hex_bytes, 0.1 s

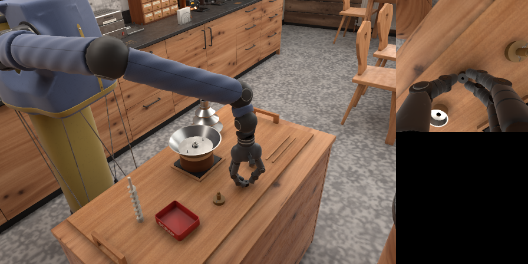R 122 820 882, 2 100 -1, -100 1 -7, 15, tips 0 -20 177, 15 17 178, -15 17 178. Base. Camera 863, -4 55 83, 100 8 0

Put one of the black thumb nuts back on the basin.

7FF8017F8800800800FF7800800800800800800800800800800800800
